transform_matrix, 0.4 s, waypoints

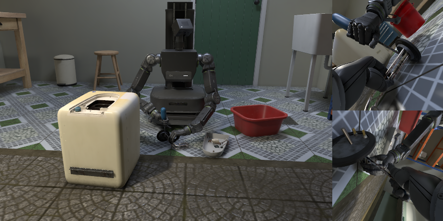R 528 -84 130, 89 11 -43, -13 99 -2, 0, tips 46 84 65, 19 38 46, 4 24 53, -10 23 52, -24 35 62. L 513 -40 28, 20 -48 -85, -22 83 -52, 0, tips 14 -32 103, 18 -47 105, 4 -42 104, -10 -40 102, -23 -45 91. Base. Camera 2111 2 779, -95 -5 -31, -5 100 0
right matrix: -0.428 -0.132 0.894 0.528 -0.072 0.991 0.112 -0.084 -0.901 -0.017 -0.434 0.130; gripper: 0.000; thumb: 0.046 0.084 0.065; index: 0.019 0.038 0.046; middle: 0.004 0.024 0.053; ring: -0.010 0.023 0.052; little: -0.024 0.035 0.062
left matrix: -0.956 -0.216 0.200 0.513 -0.287 0.829 -0.480 -0.040 -0.062 -0.516 -0.854 0.028; gripper: 0.000; thumb: 0.014 -0.032 0.103; index: 0.018 -0.047 0.105; middle: 0.004 -0.042 0.104; ring: -0.010 -0.040 0.102; little: -0.023 -0.045 0.091
base: 0.000 0.000 0.000

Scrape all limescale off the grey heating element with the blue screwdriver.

right matrix: -0.320 -0.096 0.943 0.541 0.029 0.993 0.111 -0.098 -0.947 0.063 -0.315 0.134; thumb: 0.046 0.084 0.066; index: 0.019 0.041 0.046; middle: 0.004 0.028 0.049; ring: -0.010 0.025 0.048; little: -0.024 0.035 0.059
left matrix: -0.955 -0.211 0.206 0.512 -0.287 0.828 -0.482 -0.040 -0.069 -0.520 -0.851 0.023; thumb: 0.013 -0.068 0.082; index: 0.015 -0.022 0.093; middle: 0.005 -0.024 0.091; ring: -0.009 -0.035 0.100; little: -0.021 -0.043 0.090
